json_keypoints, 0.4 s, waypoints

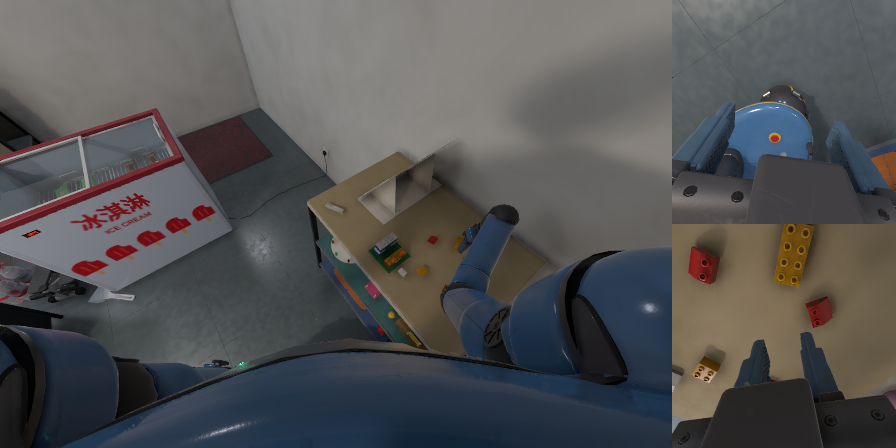R 430 -556 950, 0 1 -100, -22 -98 -1, 34. L 121 452 652, 0 0 -100, 98 -18 0, 94. Base. Camera 100 -8 1732, 54 -6 -84, -11 -99 0
{"right": {"points": [429.8, -556.6, 1069.9, 435.7, -529.6, 950.1, 423.9, -581.8, 949.7]}, "left": {"points": [120.9, 452.2, 771.7, 177.0, 442.0, 651.6, 64.7, 462.1, 651.7]}, "base": [0.0, 0.0, 0.000]}

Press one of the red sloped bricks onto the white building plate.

{"right": {"points": [417.7, -597.2, 1028.2, 419.2, -570.7, 908.2, 415.5, -624.2, 908.3]}, "left": {"points": [121.0, 452.3, 771.5, 177.0, 442.1, 651.5, 64.8, 462.2, 651.6]}, "base": [0.0, 0.1, 0.000]}
